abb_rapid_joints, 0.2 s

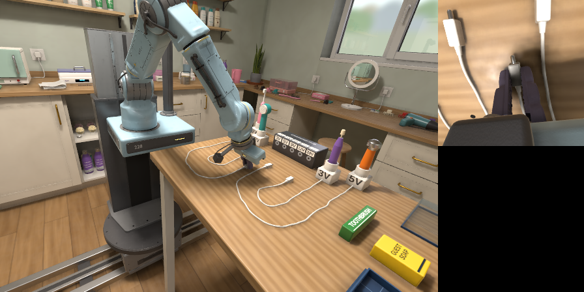R joints 5 48 31 108 -6 27 -86, 531 215 15, -3 39 -92, 100 5 -1, 12. Torso joints 504. Base. Camera 969 -250 366, -72 55 -42, 58 81 8
MoveAbsJ [5.3,48.5,30.5,107.9,-5.7,26.7,-85.6], vmax, fine, tool0;
g_MoveTo 11.5;
Set_torso [504.5];
Set_base [0.0,0.0,0.0];

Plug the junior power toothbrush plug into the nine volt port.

MoveAbsJ [5.1,47.0,31.0,107.2,-5.9,29.0,-85.5], vmax, fine, tool0;
g_MoveTo 0.0;
Set_base [0.0,0.2,0.0];
